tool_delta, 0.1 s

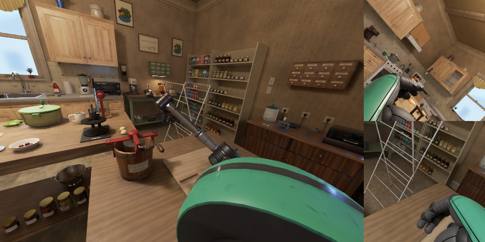R -69 267 664, -22 93 31, 52 -15 84, 30, tips 15 24 125, 24 69 125, 6 70 125, -10 41 66, -21 39 59. L -561 142 -64, -45 -9 89, 85 25 46, 96, tips 15 12 123, 21 -106 124, 4 -106 125, -13 -107 122, -28 -104 102. Base. Head -60 18. Camera 1387, 2 35 94, 100 -7 0

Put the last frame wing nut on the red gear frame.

R471506494503500480501t501500500i500499500m500501500r500500500l500500500 L499500500500500500500 B500500500 E501500
